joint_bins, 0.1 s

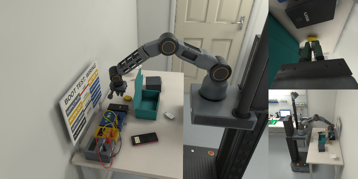R joints -7 56 72 -23 57 115, 623 11 941, 0 -33 -94, 100 -7 2, 15. Torso joints 583. Base. Camera 306 1020 1682, 18 -81 -56, -98 -19 -4

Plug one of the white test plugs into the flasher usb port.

121 131 129 124 129 136 0 128 128 128 128
